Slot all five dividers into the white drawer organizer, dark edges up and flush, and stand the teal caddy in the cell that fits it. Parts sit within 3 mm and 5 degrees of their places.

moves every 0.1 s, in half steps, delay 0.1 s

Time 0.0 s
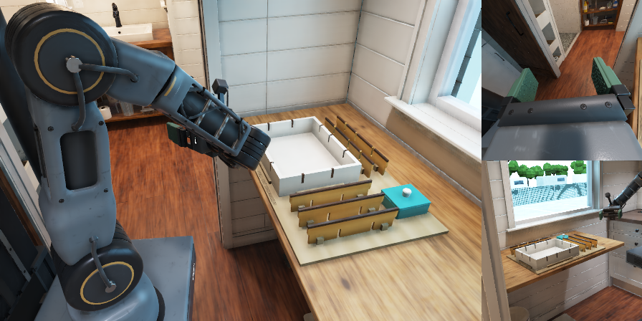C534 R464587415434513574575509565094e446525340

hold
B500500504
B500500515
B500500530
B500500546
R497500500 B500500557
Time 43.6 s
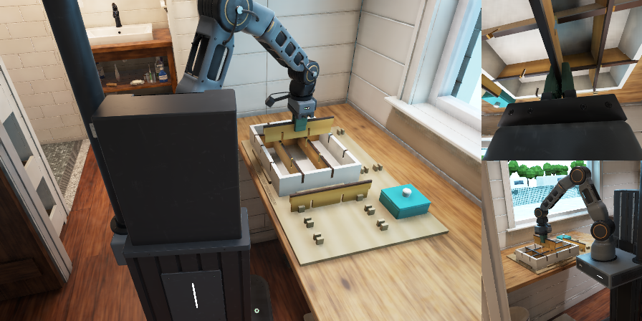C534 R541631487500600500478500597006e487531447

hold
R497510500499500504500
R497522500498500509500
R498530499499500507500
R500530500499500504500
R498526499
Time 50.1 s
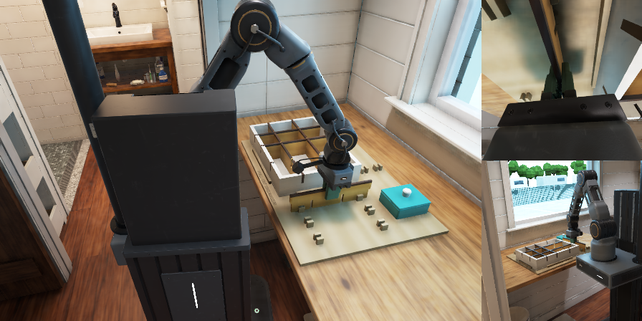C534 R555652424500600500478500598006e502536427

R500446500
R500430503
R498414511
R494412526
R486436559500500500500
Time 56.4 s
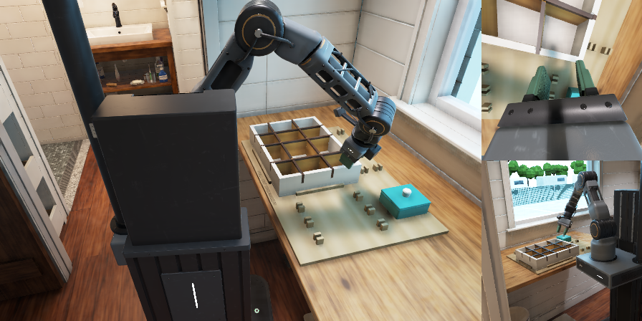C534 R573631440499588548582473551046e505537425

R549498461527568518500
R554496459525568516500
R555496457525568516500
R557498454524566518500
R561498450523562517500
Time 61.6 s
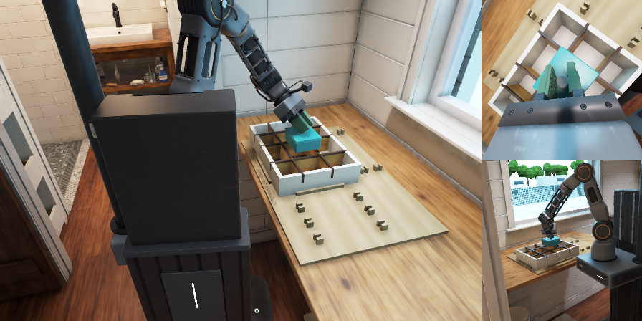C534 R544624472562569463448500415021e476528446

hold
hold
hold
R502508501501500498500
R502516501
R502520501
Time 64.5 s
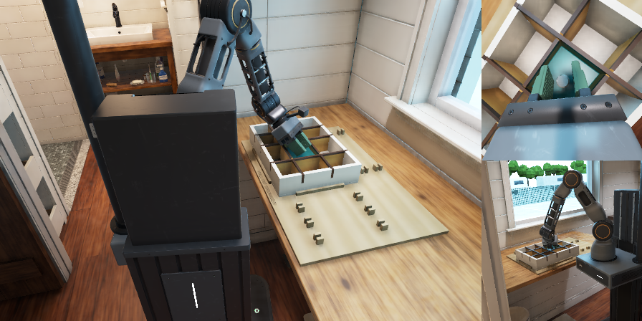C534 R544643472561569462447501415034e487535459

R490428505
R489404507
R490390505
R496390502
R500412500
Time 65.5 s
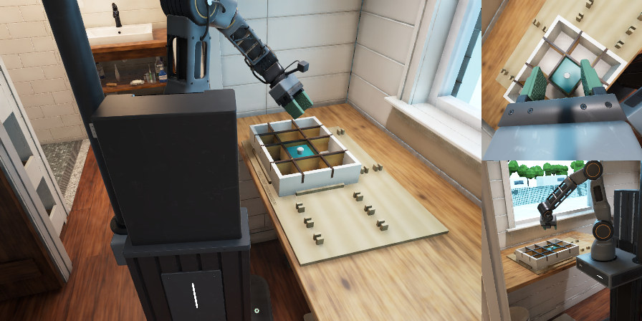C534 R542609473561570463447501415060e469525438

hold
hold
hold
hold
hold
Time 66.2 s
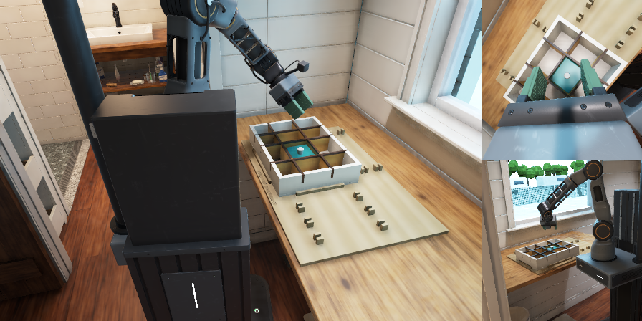C534 R542609473561569463447501415060e469525438

done
